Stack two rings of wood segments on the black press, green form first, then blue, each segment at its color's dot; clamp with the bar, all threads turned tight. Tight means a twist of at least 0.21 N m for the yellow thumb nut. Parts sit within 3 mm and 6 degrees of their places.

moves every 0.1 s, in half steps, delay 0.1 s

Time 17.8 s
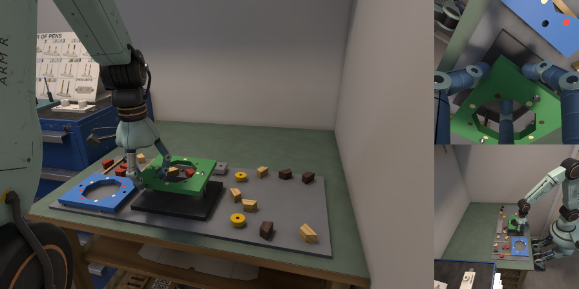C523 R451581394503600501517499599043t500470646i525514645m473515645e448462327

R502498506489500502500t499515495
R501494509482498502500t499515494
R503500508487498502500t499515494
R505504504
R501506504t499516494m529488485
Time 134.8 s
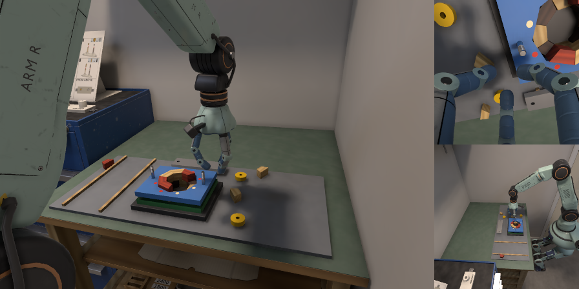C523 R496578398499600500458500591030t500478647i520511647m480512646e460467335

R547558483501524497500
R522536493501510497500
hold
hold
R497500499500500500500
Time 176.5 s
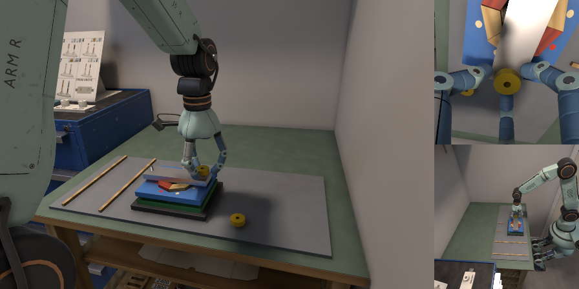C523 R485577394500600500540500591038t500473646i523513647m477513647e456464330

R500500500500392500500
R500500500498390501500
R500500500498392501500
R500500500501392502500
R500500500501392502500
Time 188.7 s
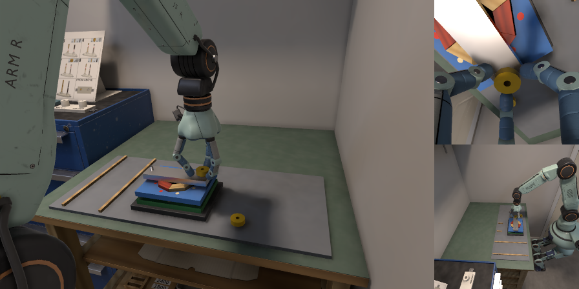C523 R485577394500600500596500527037t500473646i523513646m477513646e456464330

R500500500501384502500
R500500500501382502500
R500500500500382500500
R500502500500384500500
R500502500500384500500
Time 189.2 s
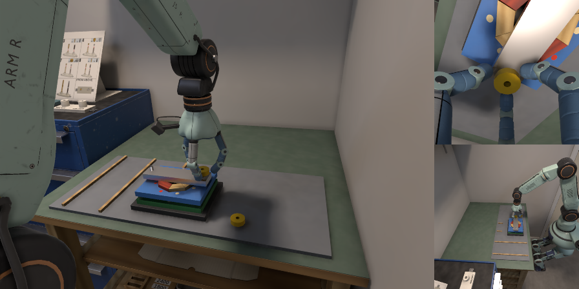C523 R485577394500600500518500598037t500473646i523513646m477513646e456464330

R500500500500384500500
R500498500500384500500
R500500500500384500500
R500500500500382500500
R500500500500384500500
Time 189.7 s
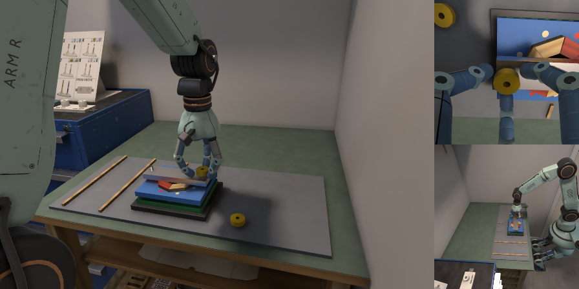C523 R485577394500600500420500561037t500473646i523513646m477513646e456464330

R500500500500384500500
R500500500501382502500
R500500500501382502500t500505500i497498500m504498500
R500500500500384500500
R500500500500410500500t500505500i497498500m504498500
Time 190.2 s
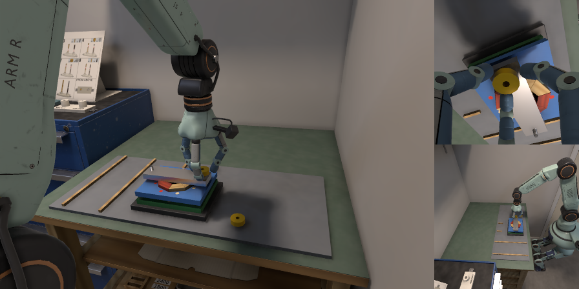C523 R485577394500600501411500455036t500474646i523513646m477513646e456464330

R500500500500456500500t500500501i496498500m504498500
R499500498t500499500m501500500
Rt500502499i500501500m502499499
Rt500507497i496498498m506497497
R500500500500506500500t500511496i492495496m511494495
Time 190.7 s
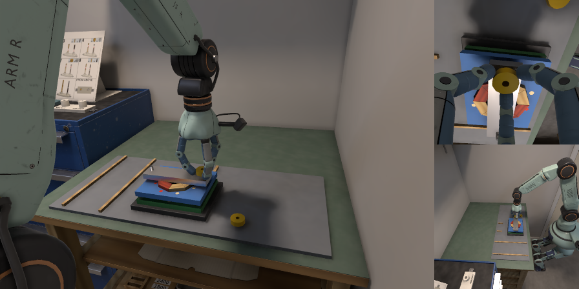C523 R485577394500600500436500423030t500476647i519511647m480511647e456464330

R500500500500544500500t500507498i495497498m506496498
R500500500500590500500t500507498i494497498m507495497
R499500498500612500500t500508497i492496497m508494496
R499500498499618498500t500509496i491496496m509493495
R500500500497616499500t500510496i490495496m510492495
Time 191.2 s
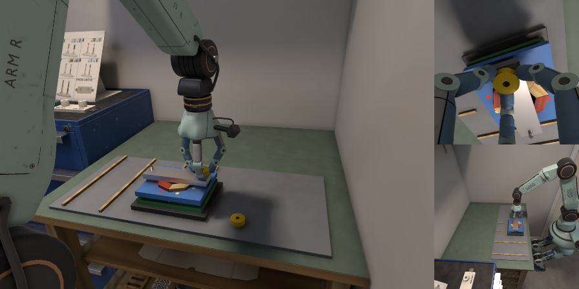C523 R485577394500600501405500470027t500478647i519510646m482511646e456464330

R500500500500616500500t500511496i489494495m512491494
R499500498500616500500t500511495i488494494
R499500498500618500500
R499500498499618498500m512490493
R499500498499618498500
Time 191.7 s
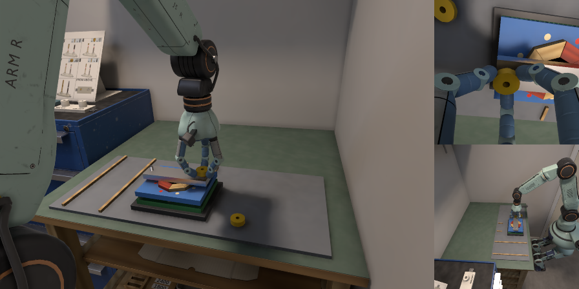C523 R485577394500600501430500572026t500479646i518510646m482511646e456464330

R500500500500618500500
R500500500500616500500
R499500498500616500500
R499498498500616500500
R499498498500616500500
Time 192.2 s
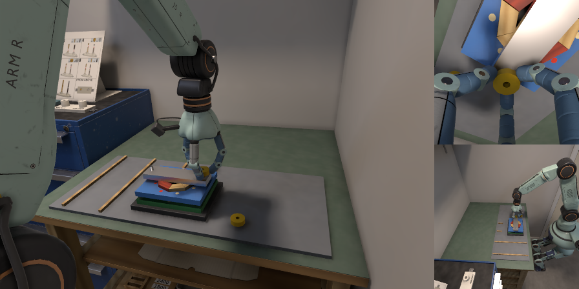C523 R485577394501600500534500594026t500479646i518510646m482511646e456464330

R499500498500616500500
R499500498500616500500
R499500498498616501500
R499500498498618501500
R499498498499616498500
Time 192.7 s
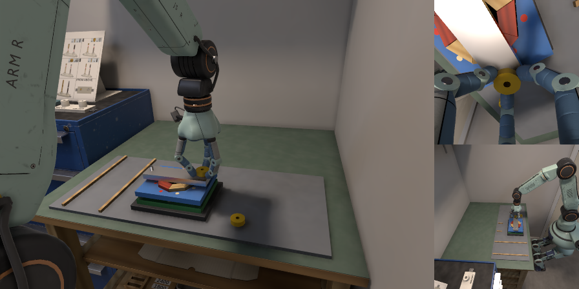C523 R485577394500600500599500511026t500479646i519510646m482511646e456464330

R499498498499616498500t500510496i487493494m510489494
R499500498499618498500
R499500498500616500500
R499498498500618500500t500509497i489495496m508492496
R500498500499616498500t500503499i496498499m503497499
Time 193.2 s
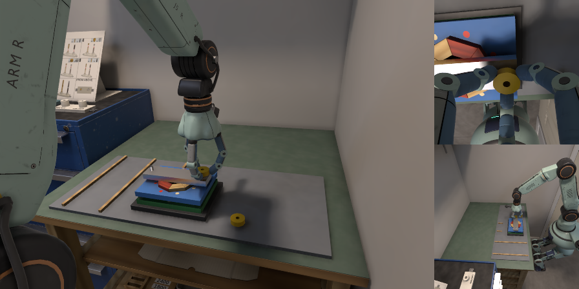C523 R485578394500600500554500416026t500479646i519510646m482511646e456464330

R500500500499612498500t500499500i501501500m499501500
R499500498500572500500t500497500i503502500m498502500
R500500500500526500500t500497500i503502500m497502500
hold
R500500500i501501500
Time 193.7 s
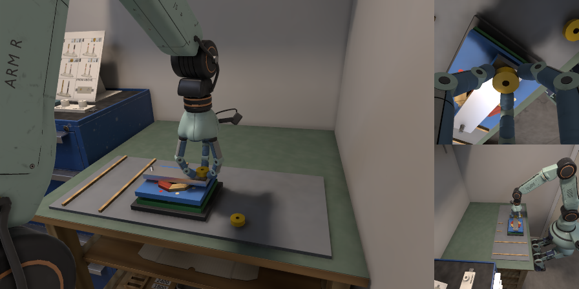C523 R485577394500600500481500402032t500475647i522511646m480512646e456464330

Rt500499500m498500500
R500500500500492500500i501501500m498500500
R500500500500456500500i501501500
R500500500500416500500
R500500500501398502500i500501500
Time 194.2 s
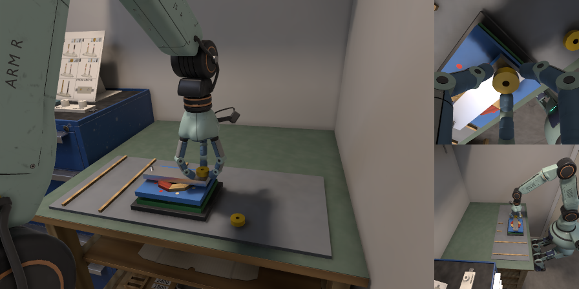C523 R485577394500600500504500400037t500474647i523512646m477513646e456464330

R500500500501394502500
R500500500500394500500
R500500500500396500500
R500500500500396500500
R500500500501396502500
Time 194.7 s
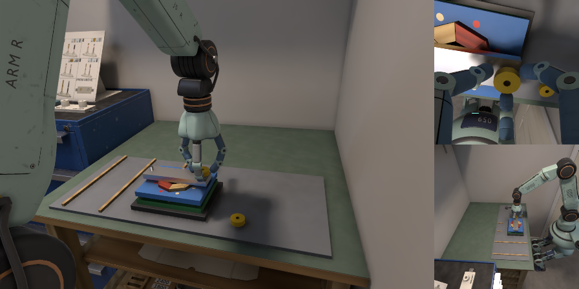C523 R485577394500600500586500449037t500474647i523513646m477513646e456464330

R500500500501394502500
R500500500500394500500
R500500500500396500500
R500500500500396500500
R500500500500396500500
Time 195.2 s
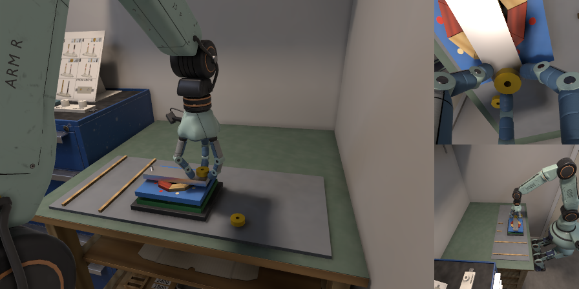C523 R485577394500600500589500545037t500474647i523513646m477513646e456464330

R500500500499394503500
R500500500499396503500
R500500500500394500500
R500500500500396500500
R500500500500396500500t500506499i497498500m504498500
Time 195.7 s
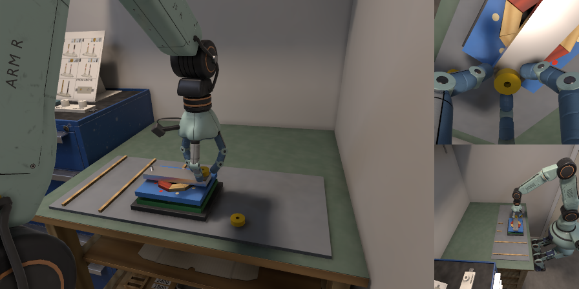C523 R485577394500600500510500600037t500474647i523513646m477513646e456464330

R501500502501394502500
R500500500501402502500t500505500i497498500m504498500
R500500500500438500500t500499500i496498500m504498500
Rt500499500m501500500
Rt500503499i499499500m503499499
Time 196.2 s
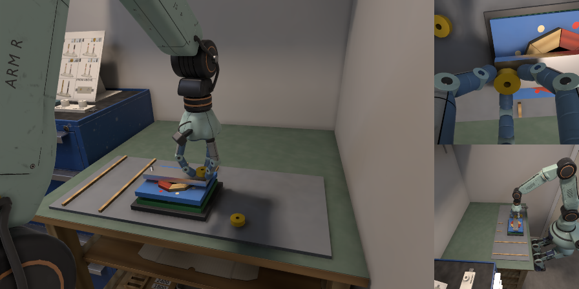C523 R485577394500600500438500578030t500477647i520511646m479511647e456464330

R500500500500500500500t500507498i494497497m508496497
Rt500508498i493496497m509496496
Rt500508497i492496496m510495495
R498500501500528500500i491495496m510494495
R498500501500574500500
R500500500500606500500i491496496
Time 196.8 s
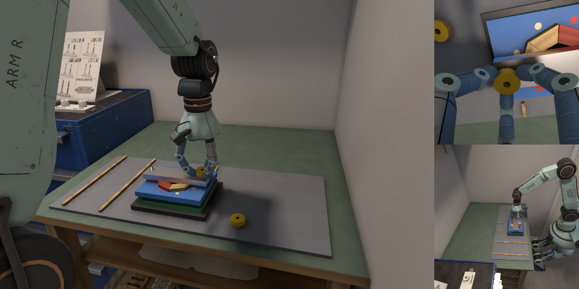C523 R485577394500600500451500587027t500479647i519510646m481511646e456464330

R500500500499614498500t500509496i490495495m511494495
R500500500499616498500t500510496i488495495m512493495
R500500500500616500500t500511496i487494494m513492494
R500500500500618500500
R500500500499618498500m513492493
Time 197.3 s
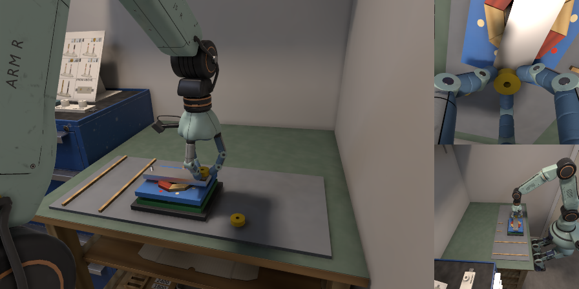C523 R485578394500600500555500584026t500480646i519511646m481511646e456464330

R500500500499616498500t500510495
R500500500500616500500
R502500499500616500500
R502500499499618498500
R500500500499616498500
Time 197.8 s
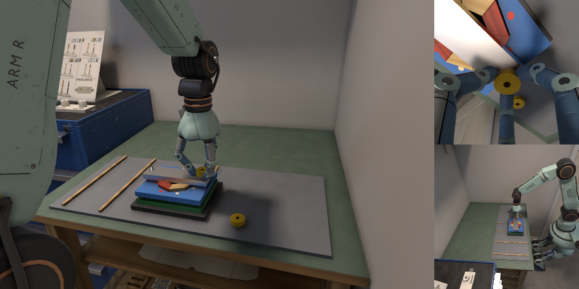C523 R485578394499600500599501488026t500479646i519510646m481511646e456464330

R499500498499618498500
R501500497499618498500
R501500497499616498500
R499500498499616498500t500506498i493497497m506496497
R499500498499616498500t500501500i500500501m500501500
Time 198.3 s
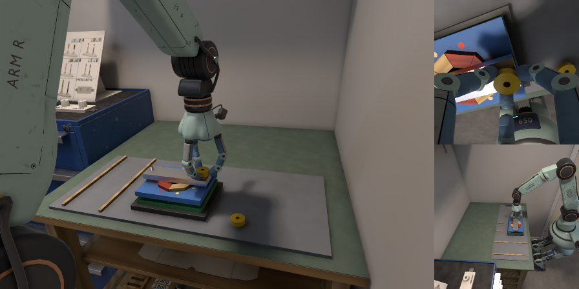C523 R485578395500600500533500406026t500479646i519510646m481511646e456464330

R499500498500590500500t500498500i502501500m498501500
R499500498500544500500t500496500i503502500m497502500
hold
hold
Rt500499500
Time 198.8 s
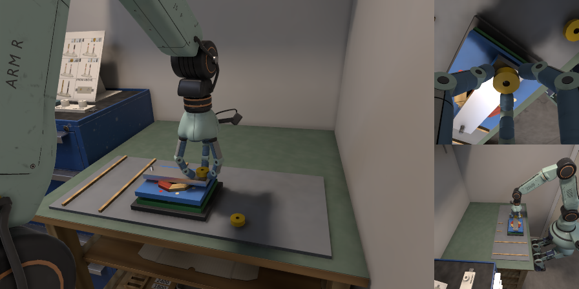C523 R485578394500600500481500402035t500475647i522512646m478513646e456464330

Rt500499500i501501500m499500500
R500498500t500499500
R502478496500490500500t500499500i501501500
R509454492500478500500t500498500i501502500m498501500
R517456482500454500500
R525474473500426500500
R529494468500412500500
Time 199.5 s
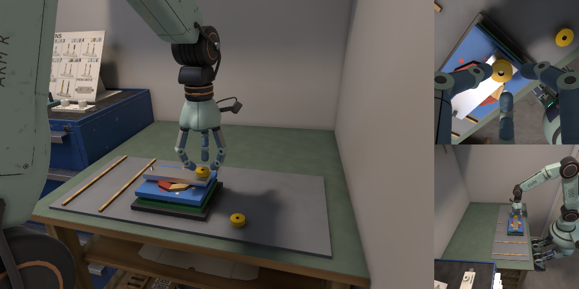C523 R487570392500600500501500400039t500472647i524514646m476514646e455462326

R530506466501410502500
R530516466498408501500
R530522466500408500500
R530530466500408500500
R530534466500408500500
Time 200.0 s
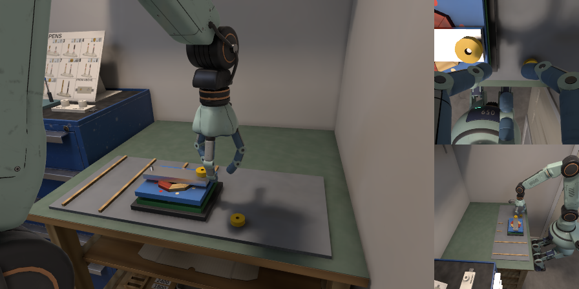C523 R495572383500600500576500435040t500472647i524514646m476514646e456461323

R531538467500410500500
R531544467500410500500
R523548473500426500500
R515548480500448500500
R509532489500470500500
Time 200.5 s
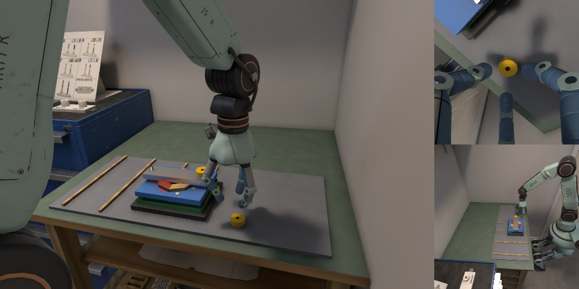C523 R503584374500600500599500510040t500472647i524514646m476514646e460463326

hold
hold
hold
R500518500502500499500
R500536500
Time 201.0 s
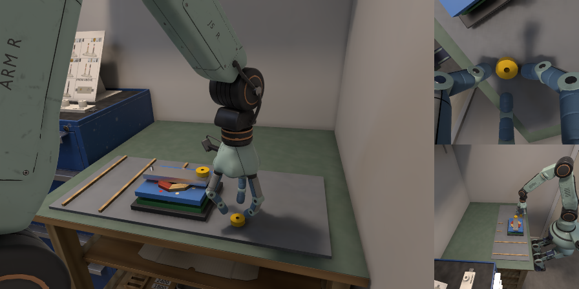C523 R504588373500600500597500523040t500472647i524514646m476514646e462464328

R500536500
R500526500t500505500i497498500m504498500
R500516500
R500506500t500505500i497498500m504498500
Rt500505500i497498500m504498500
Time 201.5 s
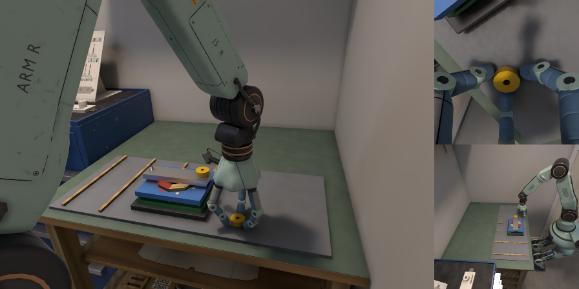C523 R504596373500600500597500523034t500476647i522513646m478513646e466467332

Ri497498500m504498500
Ri497498500m504498500
Rt500502499i499499499m502499499
R500496500t500507497i493496497m507496496
R500468500500498500500t500511495i488493494m512493493
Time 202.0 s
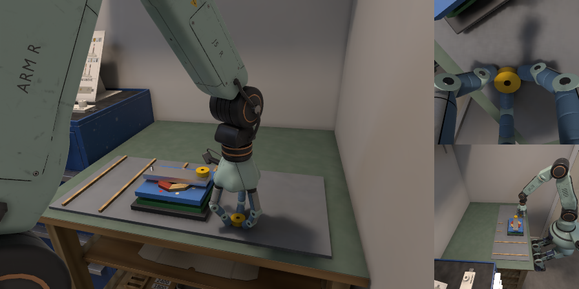C523 R504595373500600500597500523028t500479647i520512646m481512647e466467332

R495438503500488500500t500512495i487492494m513491493
R481432511500458500500t500511495
R467442519500424500500m512492494
R462454526500408500500
R462464526500408500500
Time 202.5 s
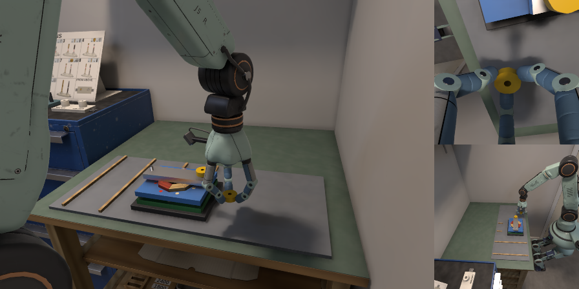C523 R499581376501600501580499560026t500480646i519511646m482511646e458462324

R461472524500408500500
R461476524498406501500
R459478525500406500500
R459480525501406502500
R459480525501406502500
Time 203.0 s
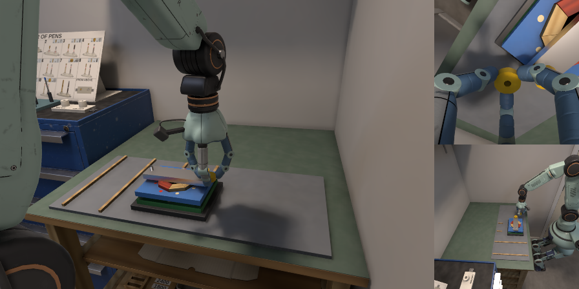C523 R488573382501600501503499600026t500480646i519511646m482511646e453460321

R461482524500406500500
R461484524500406500500
R459486525500406500500
R461488524500406500500
R461488524500406500500
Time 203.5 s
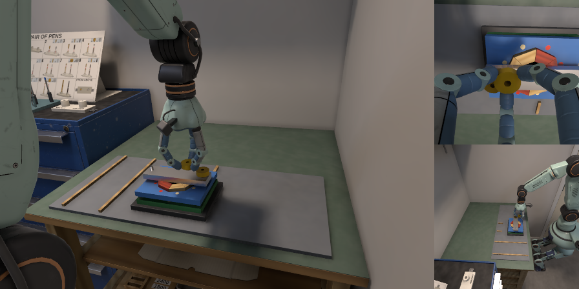C523 R477569389501600501423500564026t500480646i519511646m482511646e451459320

R459490525501406502500
R459492525501406502500
R459494525500406500500
R459494525500406500500
R459496525500404500500
